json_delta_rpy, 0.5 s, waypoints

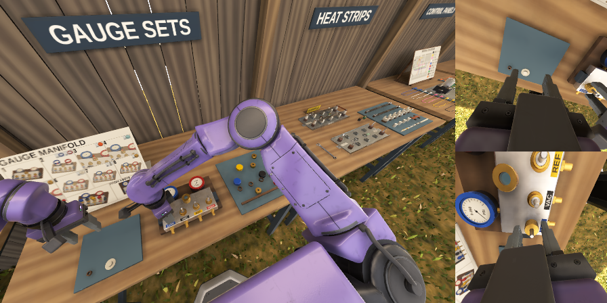R 418 86 71, 0 0 -100, -95 -32 0, 39. L 427 305 143, 0 0 -100, 19 -98 0, 50. Base. Camera 124 -32 644, 64 -28 -72, -40 -92 0

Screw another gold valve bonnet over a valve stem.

{"right": {"position": {"x": 16.4, "y": -61.3, "z": 80.0}, "rotation": {"roll": 0.4, "pitch": 0.2, "yaw": 9.8}}, "left": {"position": {"x": -0.2, "y": -0.2, "z": 0.1}}}
